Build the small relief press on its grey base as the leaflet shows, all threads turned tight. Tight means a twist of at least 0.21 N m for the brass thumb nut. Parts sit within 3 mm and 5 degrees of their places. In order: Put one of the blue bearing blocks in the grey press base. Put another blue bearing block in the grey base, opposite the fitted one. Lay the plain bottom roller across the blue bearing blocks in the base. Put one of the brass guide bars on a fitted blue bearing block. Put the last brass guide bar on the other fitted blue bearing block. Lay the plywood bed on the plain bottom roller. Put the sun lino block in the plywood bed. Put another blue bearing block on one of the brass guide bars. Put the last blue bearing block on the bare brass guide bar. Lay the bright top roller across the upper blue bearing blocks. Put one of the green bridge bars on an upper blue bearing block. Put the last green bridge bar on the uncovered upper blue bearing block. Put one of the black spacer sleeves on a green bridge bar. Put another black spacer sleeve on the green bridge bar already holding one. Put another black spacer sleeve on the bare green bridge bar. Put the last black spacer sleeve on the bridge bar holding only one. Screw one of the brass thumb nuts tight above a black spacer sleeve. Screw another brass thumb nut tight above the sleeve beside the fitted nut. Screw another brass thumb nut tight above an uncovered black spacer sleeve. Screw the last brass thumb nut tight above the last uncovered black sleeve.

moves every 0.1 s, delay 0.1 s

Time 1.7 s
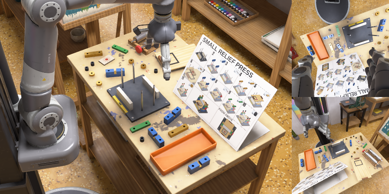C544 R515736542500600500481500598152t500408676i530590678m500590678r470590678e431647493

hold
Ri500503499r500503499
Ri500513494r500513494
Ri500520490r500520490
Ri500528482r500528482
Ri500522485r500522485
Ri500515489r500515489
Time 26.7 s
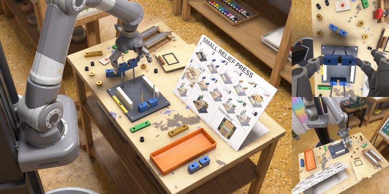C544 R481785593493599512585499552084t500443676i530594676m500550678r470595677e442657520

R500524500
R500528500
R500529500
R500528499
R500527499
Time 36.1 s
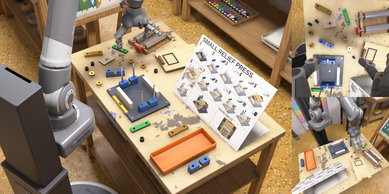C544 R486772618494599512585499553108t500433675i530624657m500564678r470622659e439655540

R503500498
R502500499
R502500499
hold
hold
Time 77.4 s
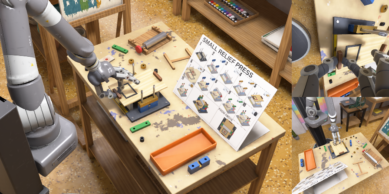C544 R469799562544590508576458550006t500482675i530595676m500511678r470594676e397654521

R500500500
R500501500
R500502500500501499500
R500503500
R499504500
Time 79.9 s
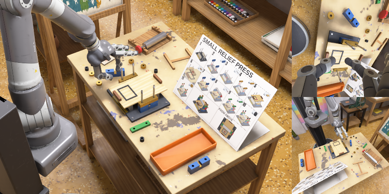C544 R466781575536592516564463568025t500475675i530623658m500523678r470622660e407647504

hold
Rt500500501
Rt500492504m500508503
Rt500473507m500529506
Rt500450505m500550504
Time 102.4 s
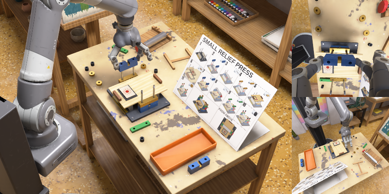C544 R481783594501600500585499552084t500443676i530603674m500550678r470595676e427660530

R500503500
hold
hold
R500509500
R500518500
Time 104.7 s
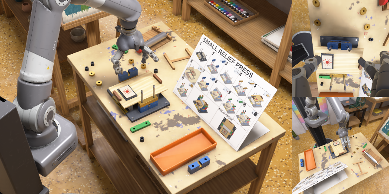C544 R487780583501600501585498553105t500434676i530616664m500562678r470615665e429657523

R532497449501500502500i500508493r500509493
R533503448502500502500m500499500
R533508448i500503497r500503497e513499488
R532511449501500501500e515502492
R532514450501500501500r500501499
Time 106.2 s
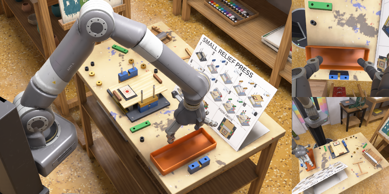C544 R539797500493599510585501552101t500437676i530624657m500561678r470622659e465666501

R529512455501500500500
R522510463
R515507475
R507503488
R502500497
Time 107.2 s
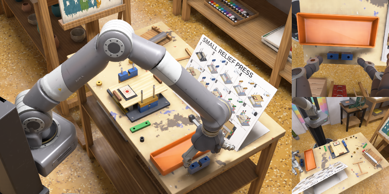C544 R552806480493599511585500552101t500437676i530624657m500561678r470623659e480678491

R499520501
R500516500
R500511500t500504500m500496500r500502498
R500506500t500512500m500488500
Rm500488500
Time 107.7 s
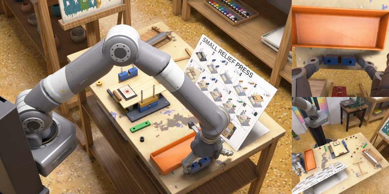C544 R552814481493599511585500552094t500440676i530624657m500557678r470622659e483681491

Rt500509500m500495500
R500500500t500497500m500496500
Rt500503500i500495504m500486499r500500499
Rt500509499i500493506m500476497r500496503
R500498500t500514499i500493506m500475496r500493505
R499487501t500518499i500492506m500474496r500494505
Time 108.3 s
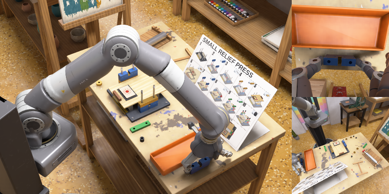C544 R552814481493599511585500552085t500442676i530620661m500550678r470616664e483681491

R497475504501501500500t500519499i500492506r500496503
R490466514501510500500i500492505r500498501
R484464524500521500500i500492505r500498501e471473520
R480470531500531500500i500492505r500498501
R479479532500538501500t500518499i500492505m500474496r500495503
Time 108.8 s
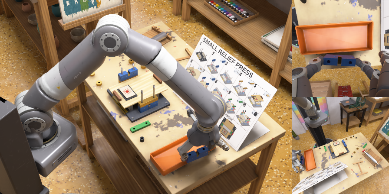C544 R547799488496599513595499531084t500443676i530608669m500550678r470608670e470669498

R479485530500541501500i500492505r500495503
R479487531500542500500i500491504r500495503
R479488531500541500500
R480488530500539501500i500494503r500497501
R481489528500537501500
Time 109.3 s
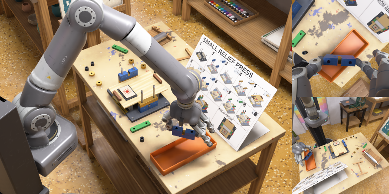C544 R535791506507599512589499454084t500443676i530596675m500550678r470603673e452660510

R482490528500536500500r500497501
R482490528500536500500r500496502
R482490528500536501500r500495502
R483490527500535501500e470502526
R483490527500535500500e469505529
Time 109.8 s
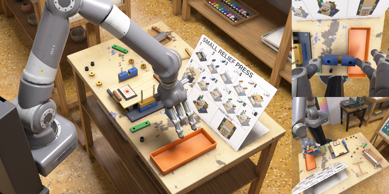C544 R526785520513599506543500410084t500443676i530594677m500550678r470598675e438658520

R482490528500535500500
R481491530500537500500
R481491532500540500500
R480490533500541501500
R480491533500542501500
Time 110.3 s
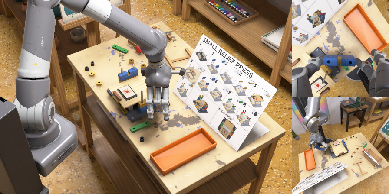C544 R515779538514599495464501407084t500443676i530594677m500550678r470595676e416666541

R479493534500539501500
R478494536500535501500
R480499531500525500500
R485505523500513500500
R492506512500505501500
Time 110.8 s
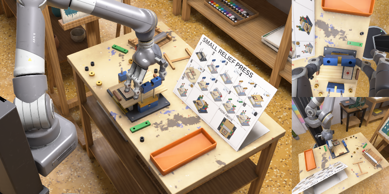C544 R503777556509599488416501445084t500443676i530594677m500550678r470595676e402680556

hold
hold
hold
hold
R500501500
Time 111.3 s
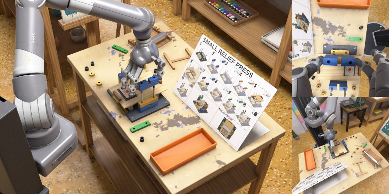C544 R502778557508599488415500447084t500443676i530594677m500550678r470595676e403680556

R500502499500500501500
R500504498
R500505499
R500505500
R500504500
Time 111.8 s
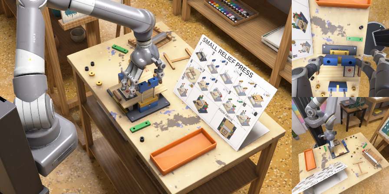C544 R502780557507599488415500447084t500443676i530594677m500550678r470595676e404681557

R500505500
R500505500
R500505500
R500505499
R500505499
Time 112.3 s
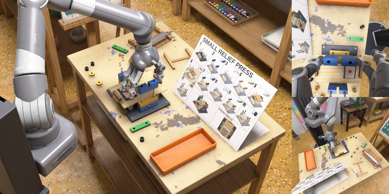C544 R502783557507599488415500447084t500443676i530594677m500550678r470595676e404683558

R500503500
R500501500
hold
hold
R500508500
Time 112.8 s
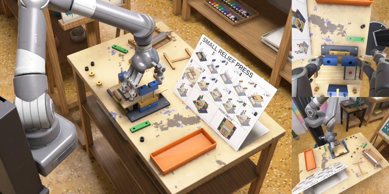C544 R502784557507599488415500447084t500443676i530594677m500550678r470595676e404683558

R500518500
R500524500
R500524500
R500519500
R500512500
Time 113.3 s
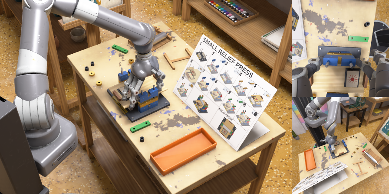C544 R502796557507599488415499447084t500443676i530594677m500550678r470595676e407689562

R499506500
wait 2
R500500500
R500501500t500513499m500481498r500499500
Rt500504500m500493500
Rt500499500m500501500r500501500
Rt500498500m500502500r500501500
R500499500t500497501m500503500
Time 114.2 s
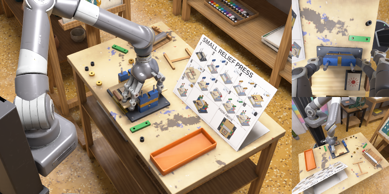C544 R502798557507599488415500447088t500441676i530594677m500552678r470596676e407689563

R500489501t500496501m500504500
R499477505
R496470519t500495500i500511494m500508500r500511494
R494468534t500494499i500519490m500510500r500518489
R492469544t500495499i500524485m500508500r500520488
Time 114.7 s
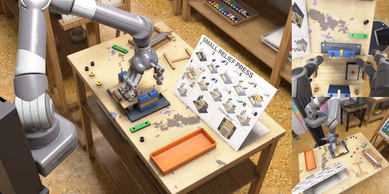C544 R500785565507599488415500447101t500436677i530603672m500560678r470604671e402686560

R492470547t500498499i500516489r500518488
R491472546t500501499i500510492r500512491
R492475542t500501500i500508494r500508494
R494480533i500506495
R496486522
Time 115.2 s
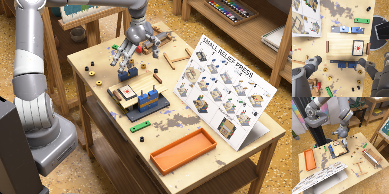C544 R496771589507599488415500447107t500434676i530623659m500564678r470624658e400687561

R498494511r500501499
R500499503
hold
Rt500499500
B501500500
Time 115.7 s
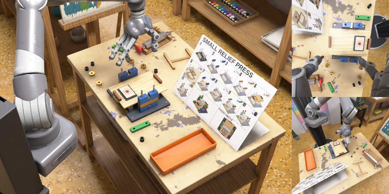C544 R495769592507599488415500447107t500434676i530624657m500564678r470625657e401687561

B510500500
B524500500
B535500500
B537500499
B528500499
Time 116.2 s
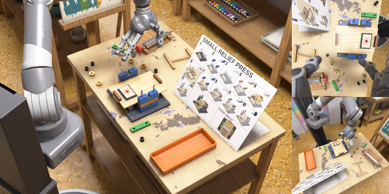C544 R502769601507599488415500447108t500433676i530624657m500564678r470625657e406687568

B513500500
hold
hold
hold
hold
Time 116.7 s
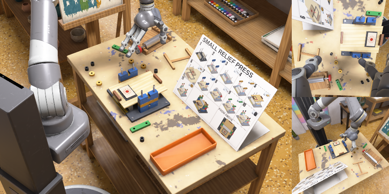C544 R505769605507599488415500447108t500433676i530624657m500564678r470625657e411687575

R500489503
R501482509500498500500t500504500m500495500
R502493520500493500500t500512500m500488500
R503509530500486500500m500487500
R502517534500480500500m500488500
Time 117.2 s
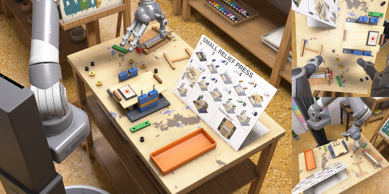C544 R506767614508599489422499438091t500441676i530624657m500555678r470625657e414688575

R502519532500475500500t500506500m500488500
R502518530501472500500t500504500m500488500
R503518531501472500500t500506499m500488500
R503519531501472499500t500509499m500488500
R502519531501472499500t500511500m500495500
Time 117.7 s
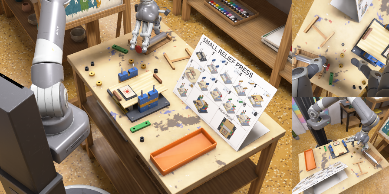C544 R507777632512599493463499407066t500449676i530624657m500538678r470625657e420693578

R502518531502472500500t500512500m500495500
R503518531502472500500t500512500m500497500
R503519531501473500500t500501500
R503519531501473500500t500505499i500496503m500488498r500496503
R503518531501472500500t500501500i500501500m500499500r500499500
